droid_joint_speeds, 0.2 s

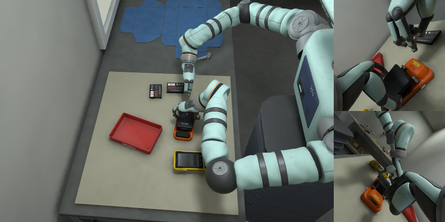R joints 46 61 -43 103 133 -58 -43, 459 -129 86, 3 38 -92, 7 92 38, 0, tips 17 37 68, 15 40 105, 5 36 62. L joints 79 27 -75 107 71 -108 124, 465 -33 59, 0 1 -100, -100 10 0, 39, tips 13 -5 99, 13 -75 99, 5 -38 54. Torso joints 242. Base. Camera 465 593 981, 7 -58 -81, -100 -7 -3

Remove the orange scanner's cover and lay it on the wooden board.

[-0.01, 0.00, 0.00, 0.01, 0.00, 0.01, 0.00, 1.00, 0.000, 0.000, 0.000, 0.000, 0.000, 0.000, 0.000, 0.000, 0.000, 0.02, 0.07, -0.16, 0.48, 0.12, -0.28, 0.54, 0.71, 0.000, 0.000, 0.000, 0.000, 0.000, 0.000, 0.000, 0.000, 0.000, 0.002, 0.000, 0.000, 0.00]
